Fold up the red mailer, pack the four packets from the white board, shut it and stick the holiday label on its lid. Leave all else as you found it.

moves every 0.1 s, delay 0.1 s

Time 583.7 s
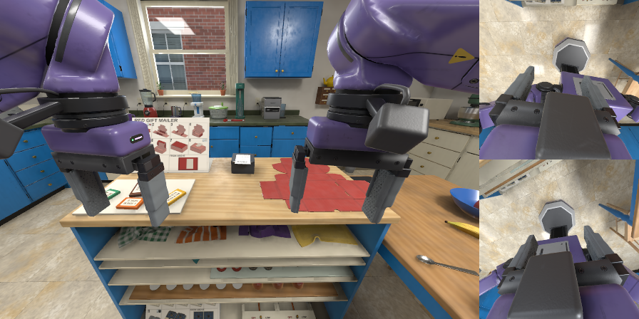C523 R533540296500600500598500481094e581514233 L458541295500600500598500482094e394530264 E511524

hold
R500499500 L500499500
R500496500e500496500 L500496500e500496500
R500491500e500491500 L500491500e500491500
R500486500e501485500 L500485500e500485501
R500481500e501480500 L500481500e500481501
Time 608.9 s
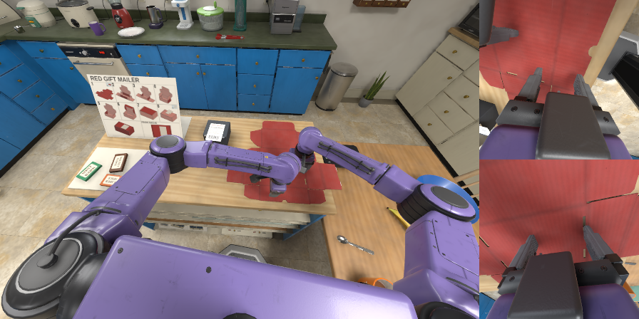C555 R563662347500600501600500492093e609590279 L534655320501599514493514401079e450591319 E510556

L506522495
L502518502
L500513506
L501507508
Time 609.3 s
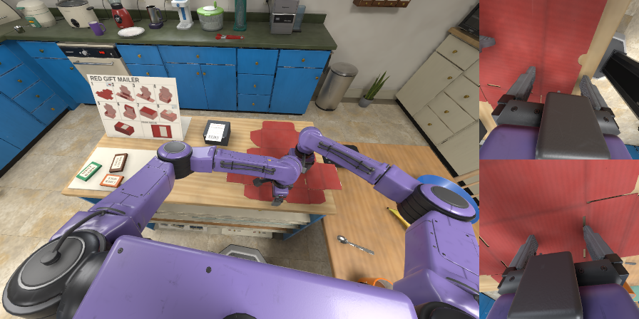C555 R563662347500600501600500492093e609590279 L537661317501600506492506400090e453595317 E510556

L501506511
L501505515
L501505518
L501505516e500504499
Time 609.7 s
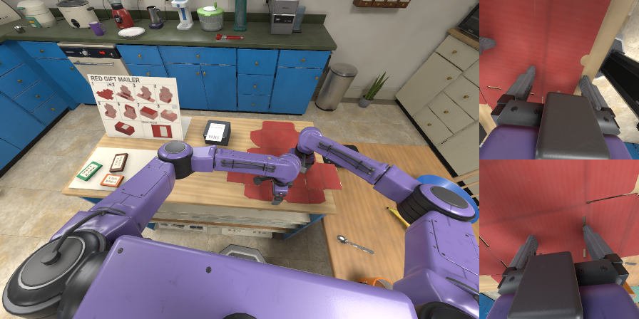C555 R563662348500600501600500492093e609590280 L537662319501600503492503400091e454595317 E510556

hold
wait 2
L501503510
L501501510
L501497510
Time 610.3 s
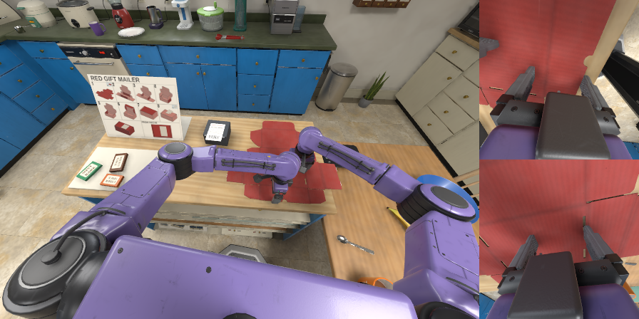C555 R563661348500600501600500492094e609590280 L537662320501600503492503400092e454596317 E510556

L501492511
R500513499499499500500 L502487511
L502484511
L502483512
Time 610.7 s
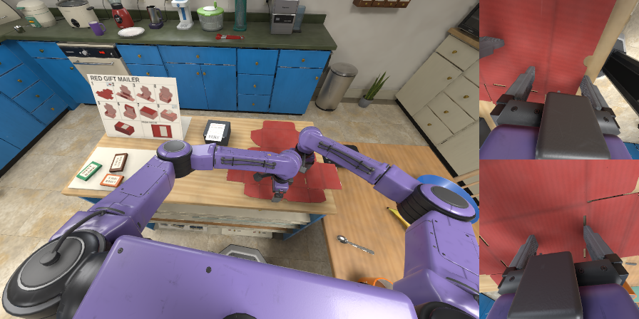C555 R563661348500600501600500492093e609590280 L537659321501600504491504400092e454594317 E510556

L502484512e499494502
L502489511e499497501
hold
hold
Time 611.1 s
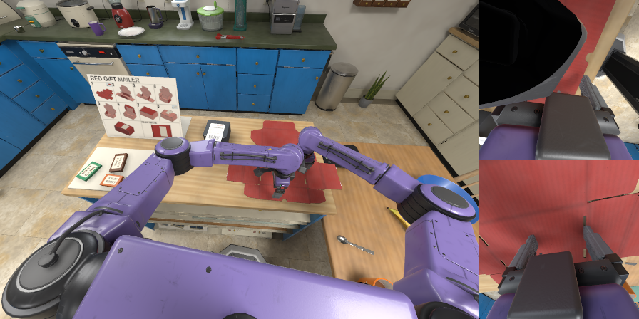C555 R563661347500600501600500492093e609590279 L537654323501600505492505400090e453592317 E510556

hold
hold
hold
L500505492501500500500
L499509484502501500500
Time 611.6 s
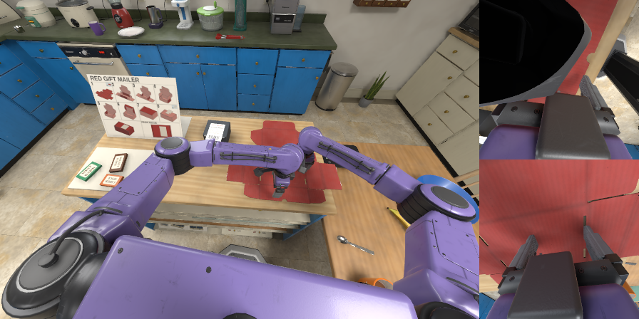C555 R563661347500600501600500492093e609590279 L537654323501600506492506400090e453592318 E510556

L499516483
L499520491e500510497
L500521499500500500500e500512496
L501517504e500511496
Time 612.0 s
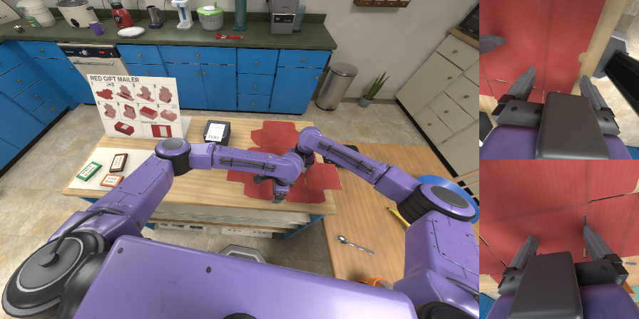C555 R563661347500600501600500492093e609590279 L537658318501600508491508401090e453593317 E510556

L501510507
L502505509
L502504512
L502503515
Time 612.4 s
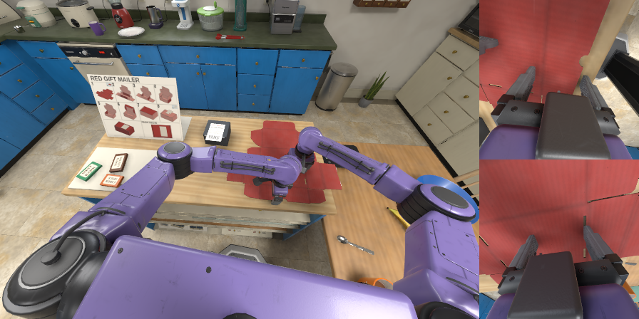C555 R563662347500600501600500492093e609590279 L537661319501600507491507401091e453596317 E510556

L502499512
L501496509503500500500
L501491508505499499500
L501488509507499499500
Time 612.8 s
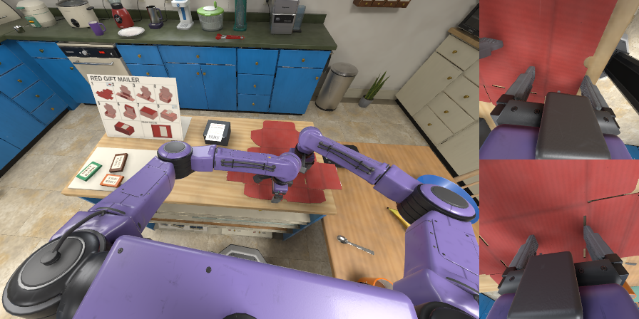C555 R563661347500600501600500492093e609590279 L537660321501600507491507401091e454594317 E510556

L501485510508500499500e498492503
L501484511509500499500e499492503
L501483512509500499500e499491503
L501486511
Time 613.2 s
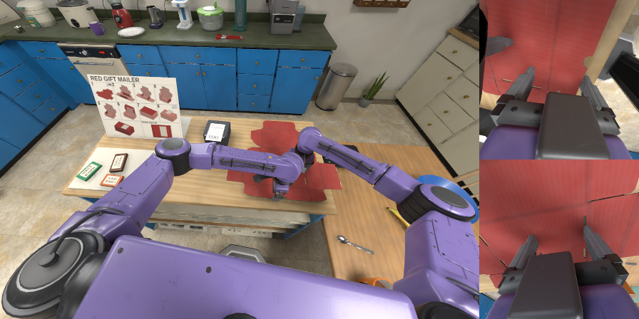C555 R563662347500600501600500492093e609590280 L537656321502599514491514401091e453592318 E510556

L501499501500499500500
L500514490494499501500
L500525487493500501500e501515495
L500526493495500500500e500517495
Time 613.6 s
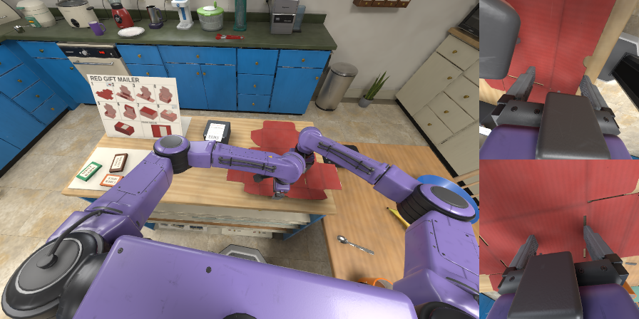C555 R563662347500600501600500492093e609590279 L537655321502599516492516402090e453591318 E510556

L501518504499500500500
L501508511502500500500
L501501511
hold
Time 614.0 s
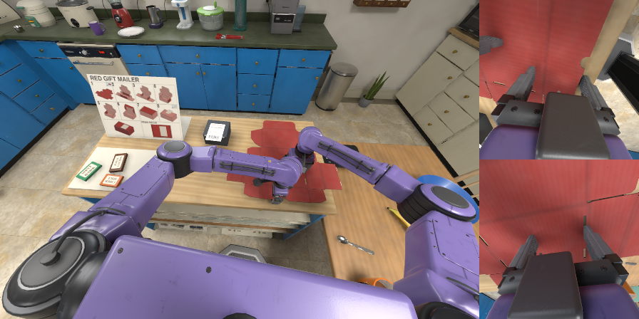C555 R563661347500600501600500492093e609590279 L537660319501599512491512401090e453595317 E510556

L501502506
hold
hold
L501497507504500499500
L501492509507500499500
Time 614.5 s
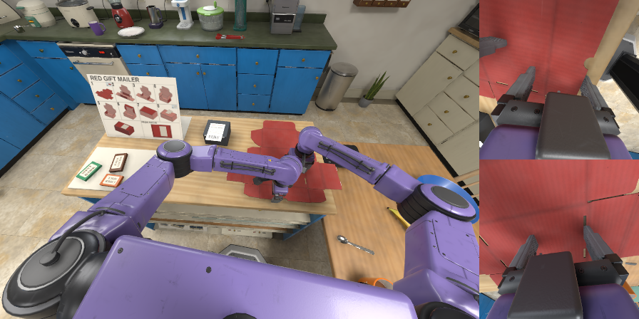C555 R563661347500600501600500492093e609590279 L537660321501599513491513401090e453594317 E510556

L501484511511500499500
L501479513512500499500e499488504
L499476517513499499500e497487504
L497476522512499499500
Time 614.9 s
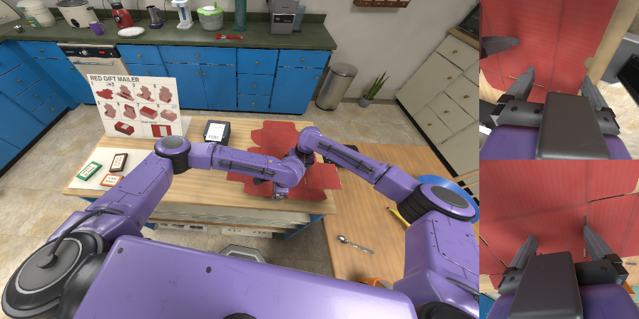C555 R563661348500600501600500492093e609590280 L537654322503597524491524403091e453591318 E510556

R501513498 L493478528510500499500
L490482532507500500500
L488489530
L489495526502500500479e488499502
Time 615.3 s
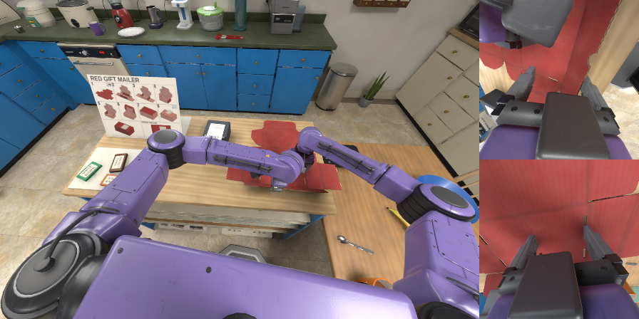C555 R562662347500600501600500492093e609590279 L535647330504594533492534406090e450587320 E510556

L493501521502500500500
L497505520502500500473
L499510520
L500514520502499501487
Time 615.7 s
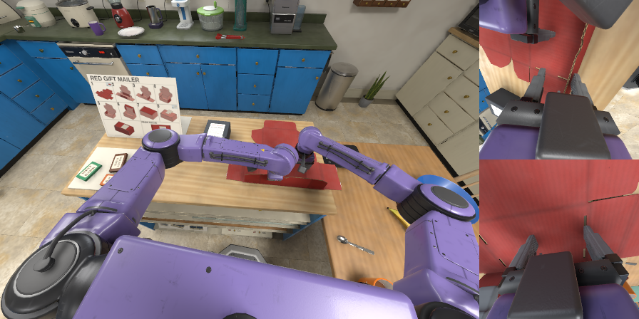C555 R563661347500600501600500492093e609590279 L532647336504594535492535407052e447586320 E510556

L501517516
L501517513501500500490e502511497
L501516510
L501514509500500500500
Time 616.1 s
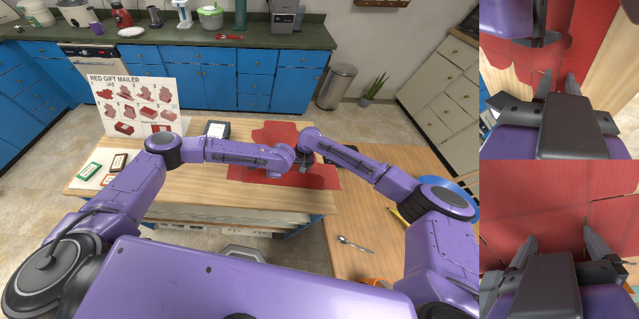C555 R563662347500600501600500492093e609590279 L532651341504593536492536407030e448588319 E510556

hold
hold
hold
hold
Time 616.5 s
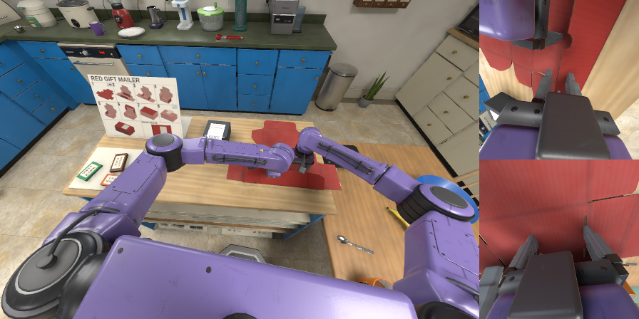C555 R563662348500600502600500492093e609590280 L533653342504593536492536407029e448590319 E510556

hold
hold
hold
hold
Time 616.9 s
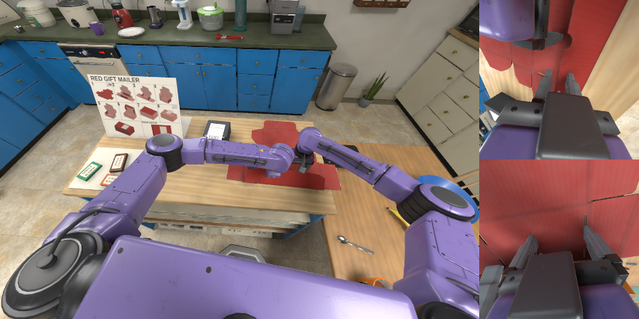C555 R563662348500600501600500492093e609590280 L533653342504593536492536407029e448590319 E510556

hold
hold
hold
hold
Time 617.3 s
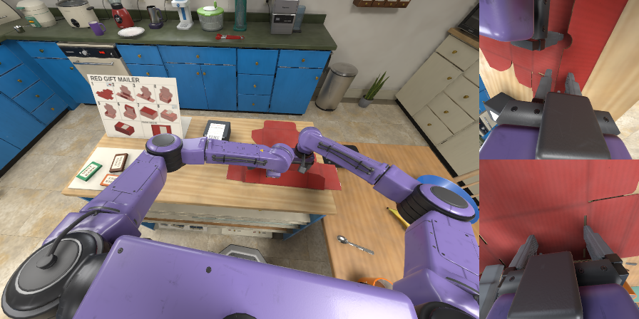C555 R563662347500600501600500492093e609590279 L533653342504593536492536407029e448590319 E510556

hold
hold
hold
L499499498495501501500
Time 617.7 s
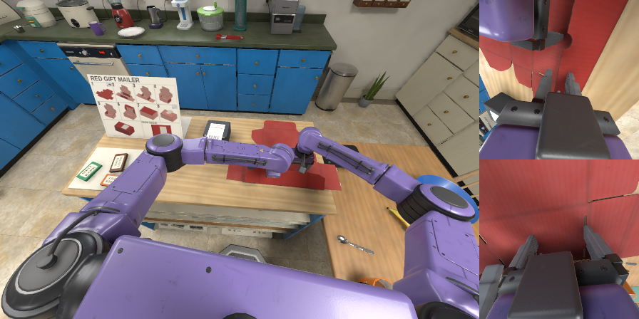C555 R563662347500600501600500492093e609590279 L533653342504593536492536407029e448590319 E510556

L498492492490502502500
L497488485486502502500
L497490478484501502500e498497501
L497498471483500502500e499502500
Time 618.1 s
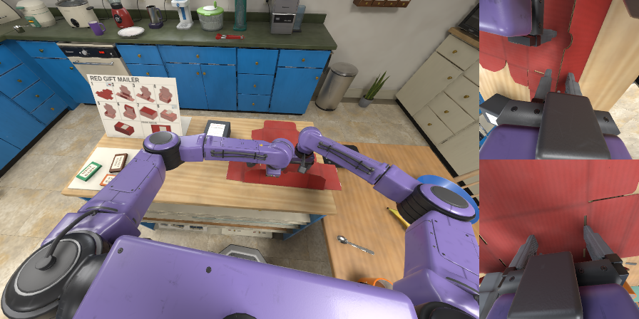C555 R562662347500600501600500492093e609590279 L532650338503597525490525404030e447588319 E510556

L498506468483500502470e500505499
L499508476488500502500e500504499
L500505488
hold
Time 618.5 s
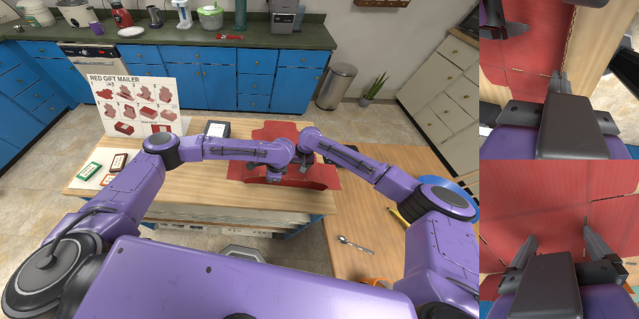C555 R563661347500600501600500492093e609590279 L531650327502600508489508401002e447589319 E510556

R502510498
R503492498499496500500e503499498
R504473497499491500497e508491495
R508458490500478500500e515485490
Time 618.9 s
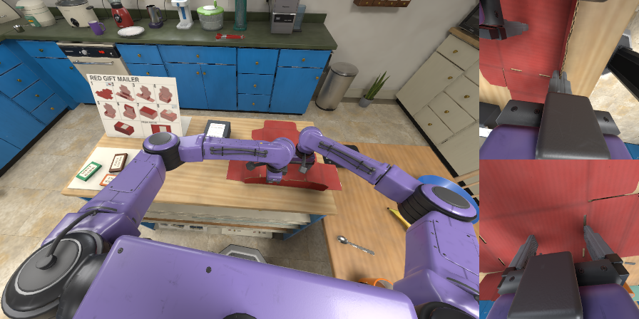C555 R563660346500600500600500494094e609590278 L530650327501600507489507401002e446589319 E510556

R512455482500465500477e521483483
R515461473500453500500e524486477
R516467469500448499477e524488474
R515476464500446498500e524493469
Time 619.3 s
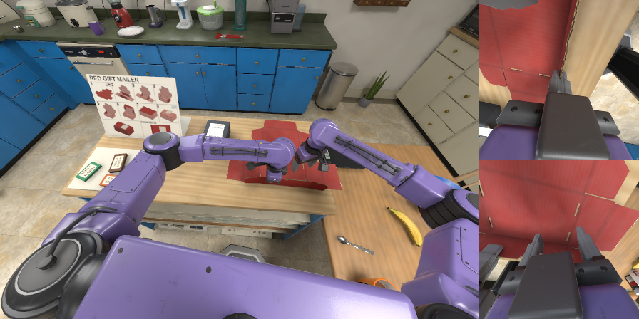C555 R567645339500600501593500536053e615585273 L530650327501600508489508401002e446589319 E510556

R512485459501446498484e523495466
R510494454502446498500e523499460
R509500451503447497485e522500456
R510508451503454497500
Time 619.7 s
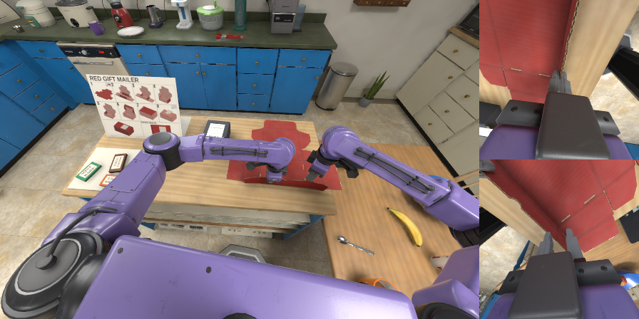C555 R571640325501600504551496586015e624583261 L530650327501600507489508401002e446589319 E510556

R512517456502463498487
R512532468501477499500
R512543482
R515537496499496500500
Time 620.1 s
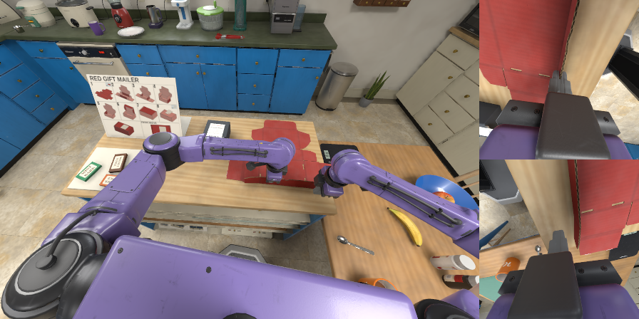C555 R575648311501600508512492599000e630583246 L530650327501600508489508401002e446589319 E510556

R519521508
R523506519
R522500526
R517498527e497505509
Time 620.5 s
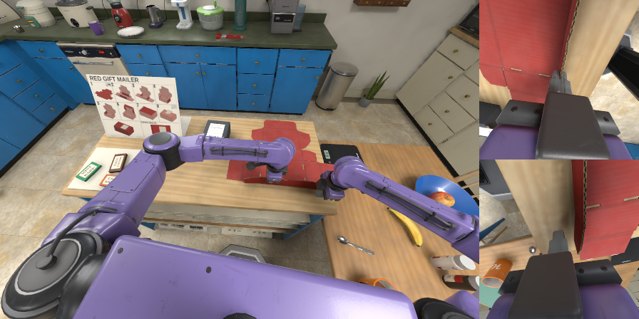C555 R583655315501600507510493599000e630584244 L530650327501600508489508401002e446589319 E510556

R508498524500500500519
R499499519
R491499517501500499533
R482499514
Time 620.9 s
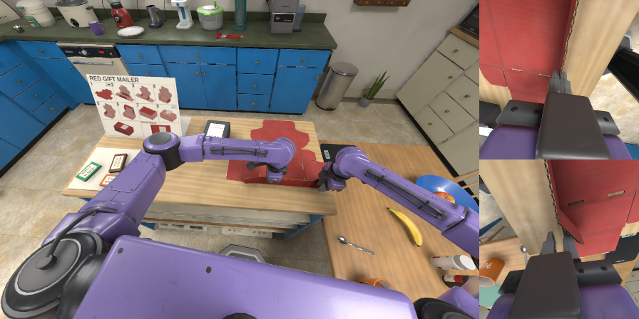C555 R584655321501600507510493599033e629586248 L530650327501600508491508401002e446589319 E510556

R475499512501500500509
R470499509
R469500508
R469500503500500500500e490507518
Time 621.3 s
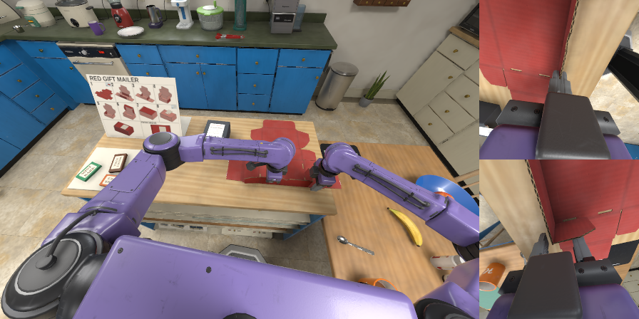C555 R576654325501600508510492599048e626587254 L530650327501600508490508401002e446589319 E510556

R471501499500500500481e491508514
R476501495
R483501493500500500467
R490501494
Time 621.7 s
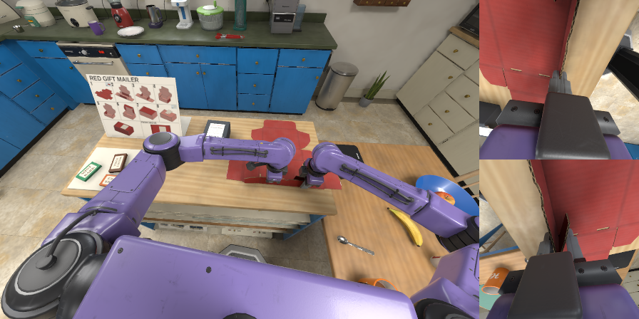C555 R566654325501600508510492599015e623590260 L530650327501600508490508401002e446589319 E510556

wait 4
L502503500500500500517
hold
hold
hold
